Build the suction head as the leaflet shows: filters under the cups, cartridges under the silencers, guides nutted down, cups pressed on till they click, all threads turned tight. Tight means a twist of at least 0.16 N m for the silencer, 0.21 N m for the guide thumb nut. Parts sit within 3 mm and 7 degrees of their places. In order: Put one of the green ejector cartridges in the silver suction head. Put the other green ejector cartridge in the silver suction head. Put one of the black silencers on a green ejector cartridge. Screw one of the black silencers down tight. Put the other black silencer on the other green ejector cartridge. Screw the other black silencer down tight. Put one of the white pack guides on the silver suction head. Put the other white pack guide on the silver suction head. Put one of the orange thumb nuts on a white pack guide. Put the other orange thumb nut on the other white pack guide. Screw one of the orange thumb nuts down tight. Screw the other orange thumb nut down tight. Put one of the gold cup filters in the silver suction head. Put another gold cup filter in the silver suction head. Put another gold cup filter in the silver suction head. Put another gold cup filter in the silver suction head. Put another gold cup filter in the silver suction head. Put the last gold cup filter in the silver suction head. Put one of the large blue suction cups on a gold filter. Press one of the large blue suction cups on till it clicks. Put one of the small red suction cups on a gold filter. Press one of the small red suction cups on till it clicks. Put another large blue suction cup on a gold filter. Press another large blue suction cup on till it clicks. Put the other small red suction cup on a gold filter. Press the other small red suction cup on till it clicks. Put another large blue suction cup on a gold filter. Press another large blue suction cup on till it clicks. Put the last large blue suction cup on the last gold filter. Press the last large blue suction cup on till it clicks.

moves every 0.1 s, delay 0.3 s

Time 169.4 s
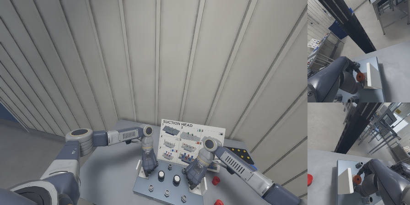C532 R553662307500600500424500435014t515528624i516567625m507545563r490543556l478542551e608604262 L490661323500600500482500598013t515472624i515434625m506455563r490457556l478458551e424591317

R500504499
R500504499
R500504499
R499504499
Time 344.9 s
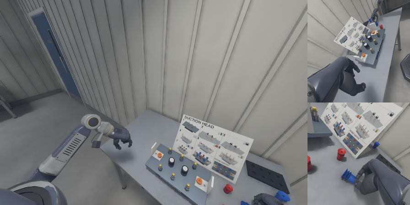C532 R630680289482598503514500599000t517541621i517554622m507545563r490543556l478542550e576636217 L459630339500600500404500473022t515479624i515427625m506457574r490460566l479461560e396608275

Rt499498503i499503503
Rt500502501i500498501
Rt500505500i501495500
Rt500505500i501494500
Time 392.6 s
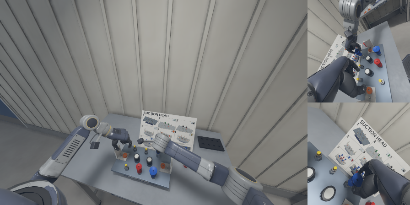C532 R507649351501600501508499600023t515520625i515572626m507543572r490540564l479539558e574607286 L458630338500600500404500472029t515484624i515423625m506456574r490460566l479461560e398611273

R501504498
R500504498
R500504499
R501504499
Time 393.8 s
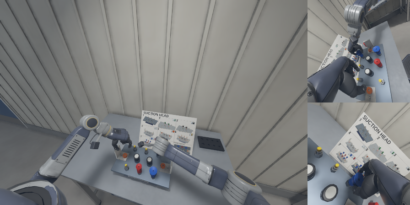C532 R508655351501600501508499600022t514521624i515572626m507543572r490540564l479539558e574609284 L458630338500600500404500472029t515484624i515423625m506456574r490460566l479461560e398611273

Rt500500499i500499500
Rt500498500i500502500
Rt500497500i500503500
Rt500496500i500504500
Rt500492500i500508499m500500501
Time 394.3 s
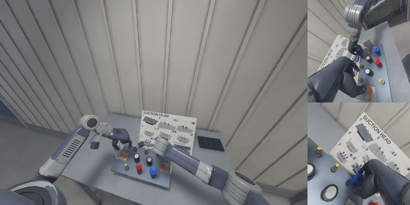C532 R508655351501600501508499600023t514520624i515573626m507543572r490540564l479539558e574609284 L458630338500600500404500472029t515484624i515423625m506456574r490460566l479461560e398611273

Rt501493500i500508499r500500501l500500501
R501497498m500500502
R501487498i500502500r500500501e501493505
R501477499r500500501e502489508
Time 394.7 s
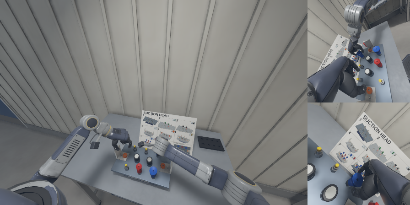C532 R508655351501600501508499600032t514514624i515579625m507543573r490540564l479539558e574609284 L458630338500600500404500472029t515484624i515423625m506456574r490460566l479461560e398611273

R501483499
R500494499
hold
hold
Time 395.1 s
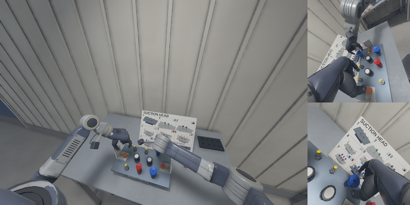C532 R508648351501600501508499600037t515511624i515583625m507543574r490540566l479539559e575606286 L458630338500600500404500472029t515484624i515423625m506456574r490460566l479461560e398611273

Rt500505500i500495500
Rt500512500i500488500
Rt500512500i500488500
Rt500510500i500488500
Rt500509500i500493500
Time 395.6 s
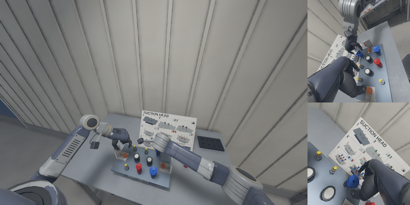C532 R508648351501600501508499600033t515513624i515580625m507543574r490540566l479539559e575606286 L458630338500600500404500472029t515484624i515423625m506456574r490460566l479461560e398611273

Rt500507500i500495500
Rt500503500i500496500
Rt500499500i500499500
Rt500500499i500498500m500500499r500500499
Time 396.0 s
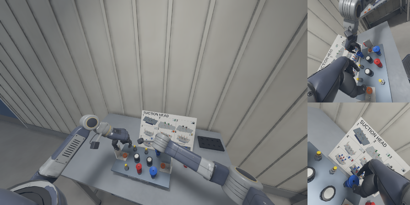C532 R508648351501600501508499600015t515525624i515567625m507543574r490540566l479539559e575606286 L458630338500600500404500472029t515484624i515423625m506456574r490460566l479461560e398611273

Rt500502500i500499500m499500500r499500500
Rt500501500i500498500
Rm500500499r500500499l500500499
R501503498t500501500i499500500m500500501r500500501l500500501
R501507498m500500501r500500501l500500501
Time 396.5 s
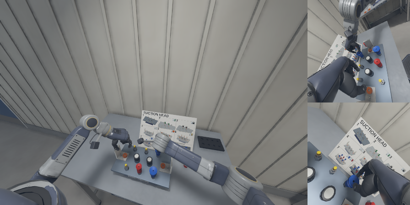C532 R508648351501600501508499600009t515529624i515563625m506543574r490540566l479539559e575606286 L458630338500600500404500472029t515484624i515423625m506456574r490460566l479461560e398611273

R501509498r500500501
R501509499
R502512498
R502516498i500501500
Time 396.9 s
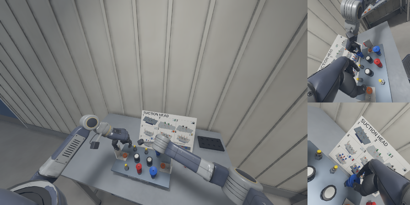C532 R508650351501600502508498600008t515530624i515563625m506543574r490540566l478539560e575607285 L458630338500600500404500472029t515484624i515423625m506456574r490460566l479461560e398611274

R502516499
Ri500499500
Rm500500499r500500499l500500499
Rm500500498r500500498
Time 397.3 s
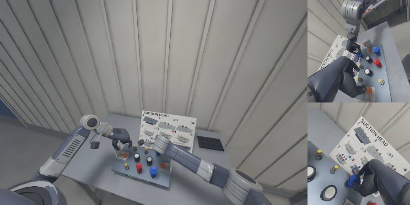C532 R508651352500600502508498600009t515529624i515563625m506543575r490540566l478539560e575608287 L458630339500600500404500472029t515484624i515423625m506456574r490460566l479461560e398611275

R502514498t500501500l501500498
R502505498t500498500i500504500l501500499
R502495498t500492501i500510501m500500501r500500501l501500500
R501485498t499488501i499514501l500500501e502492504
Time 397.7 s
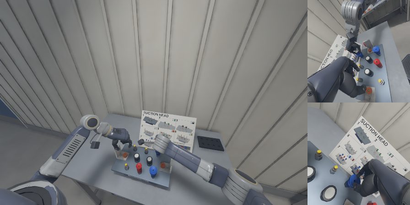C532 R508650352500600502508498600009t515529624i515562625m506543573r490540565l478539559e575608286 L458630339500600500404500472029t515484624i515423625m506456574r490460566l479461560e398611275

R504477497t499490500i499512500e505489505
R519477494500502500500t500494500l500500501
R535481492500504500500
R545493492500506501500
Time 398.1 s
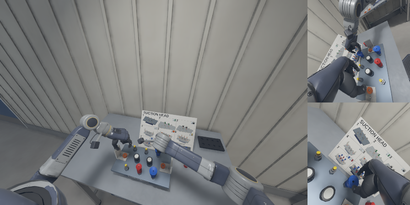C532 R509645350501600501508499600026t515519625i515575626m506543574r490540566l479539559e576605286 L458630338500600500404500472029t515484624i515423625m506456574r490460566l479461560e398611273

R548505492500506501500e530508477
R549510491499505500500e529508475
R548510491499505500500e526509472
R547512491500505500500e523510470
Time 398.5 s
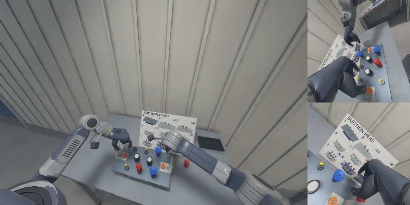C532 R526642348500600501516499599030t515516625i515578625m506543574r490540566l479539560e588608279 L458630338500600500404500472029t515484624i515423625m506456574r490460566l479461560e397611274

R546515491500506500500e520509470
R540524492499506500500
R532533493499505500500
R520542496500505499500
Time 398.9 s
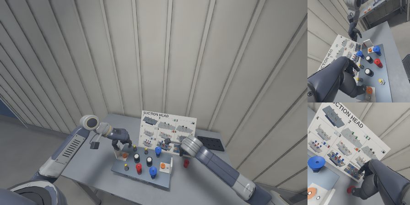C532 R547648344500600501524499597030t515516625i515578625m506543574r490540566l479539560e598612265 L458630338500600500404500472029t515484624i515423625m506456574r490460566l479461560e397611273

R509545498500505499500e493514488
R502537498500504500500e493510494
R500525498
R500512499
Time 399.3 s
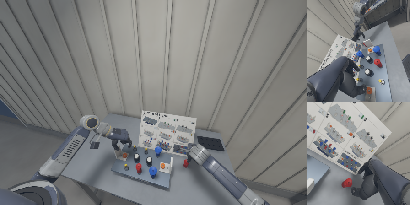C532 R556665343500600500531500595030t515516625i515578625m506543574r490540566l479539560e598619256 L458630338500600500404500472029t515484624i515423625m506456574r490460566l479461560e397611274

hold
hold
R500511499t500507500i500496500
R500522500i500495500
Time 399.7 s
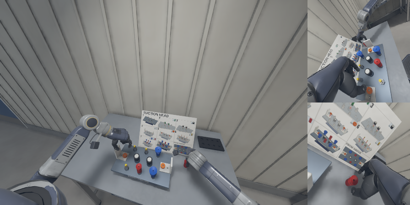C532 R557672343500600500533500594030t515516625i515578625m506543574r490540566l479539560e597621255 L458630338500600500404500472029t515484624i515423625m506456574r490460566l479461560e397611274

R499516500t500507500i500495500
Rt500505500i500495500
R501500499t500505500i500495500
R501500499500501500500t500505500i500495500
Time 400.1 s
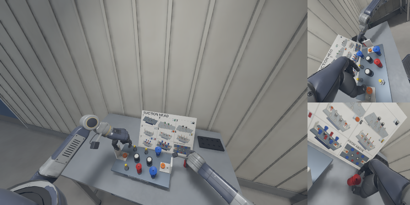C532 R556678343500600499533501594022t515522625i515574625m506543574r490540566l479539560e595622254 L458630338500600500404500472029t515484624i515423625m506456574r490460566l479461560e397611274

Rt500500499i500498500
Rt500501499l500500499
Rm500500499r500500499
R500497499t500503500i500498500
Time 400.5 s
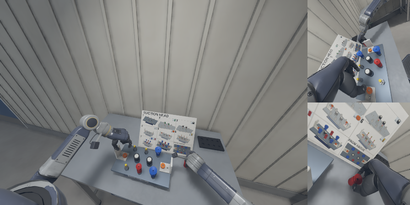C532 R556678343500600499534501594016t515526625i515570626m506543574r490540566l479539560e595622254 L458630338500600500404500472029t515484624i515423625m506456574r490460566l479461560e397611274

R500488498m500500499l501500499
R501475498m500500499r500501499e507492505
R501461499e510487509
R500451499i501497499e510485512
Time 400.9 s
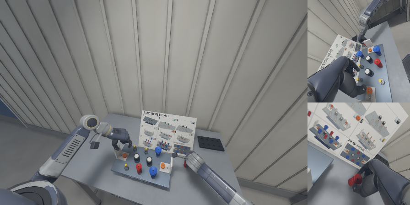C532 R556676343500600499534501594016t515526624i515570626m506543573r490540565l479539559e595622254 L458630338500600500404500472029t515484624i515423625m506456574r490460566l479461560e397611273

R500446499e509484515
R500445499i500498499e508482517
R500445499e507480519
R500445499e506478520
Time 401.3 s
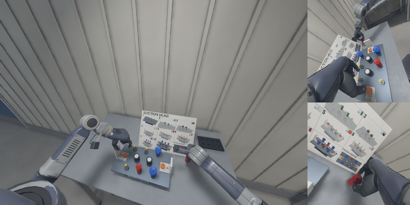C532 R556656343500600500534500594015t515526625i515570625m506543572r490541564l479539558e599616259 L458630338500600500404500472029t515484624i515423625m506456574r490460566l479461560e397611273

R500446499e505476521
R500448499e503475521
R500458499e502479517
R501470499
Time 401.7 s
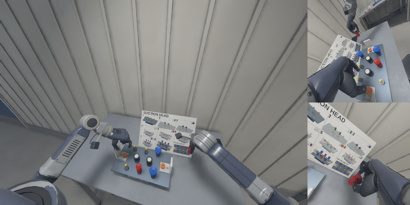C532 R556632343500600500534500594015t515526625i515570625m506543572r490541564l479539558e602607267 L458630338500600500404500472029t515484624i515423625m506456574r490460566l479461560e397611273

R501484499
hold
hold
hold
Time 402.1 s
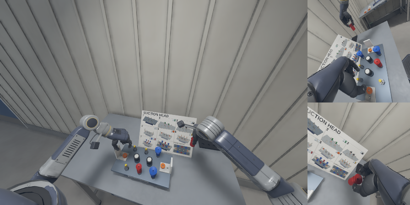C532 R556619343500600500534500594015t515526625i515570625m506543572r490541564l479539558e603601272 L458630338500600500404500472029t515484624i515423625m506456574r490460566l479461560e397611273

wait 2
B503499506
B507497517
B512496530
B518494541
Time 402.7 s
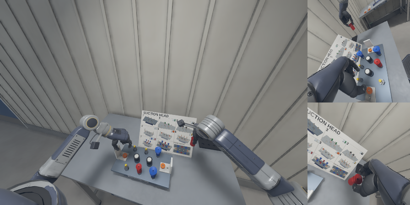C532 R556618343500600499534501594015t515526625i515570625m506543572r490541564l479539558e603600272 L458630338500600500404500472029t515484624i515423625m506456574r490460566l479461560e397611273

B522492551
B525492560
B528491566
B531490571
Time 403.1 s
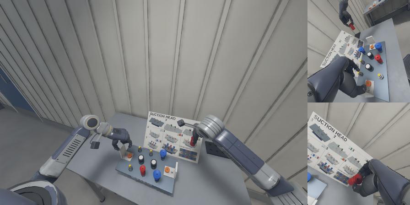C532 R556619344500600499534501594015t515526625i515570625m506543572r490541564l479539558e603600273 L458630339500600500404500472029t515484624i515423625m506456574r490460566l479461560e398611274

B532490574
R500499499 B532491575
B532490574
B531490571
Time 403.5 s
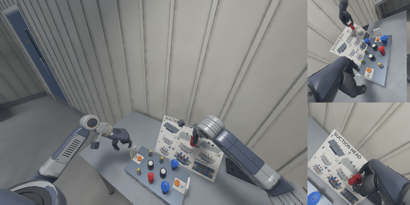C532 R556619343500600499534501594015t515526625i515570625m506543572r490541564l479539558e603600273 L458630338500600500404500472029t515484624i515423625m506456574r490460566l479461560e397611274

B528491566
B524493559
B521493550
B517494539
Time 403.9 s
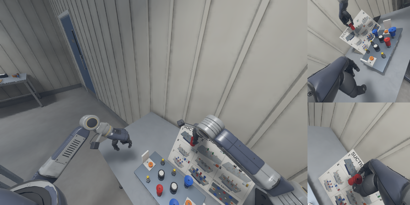C532 R556619343500600499534501594015t515526625i515570625m506543572r490541564l479539558e602600272 L458630338500600500404500472029t515484624i515423625m506456574r490460566l479461560e397611273

B512496528
B506498516
hold
hold
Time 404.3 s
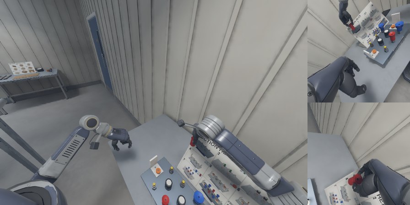C532 R556618343500600499534501594015t515526625i515570625m506543572r490541564l479539558e603600272 L458630338500600500404500472029t515484624i515423625m506456574r490460566l479461560e397611272

hold
hold
hold
hold
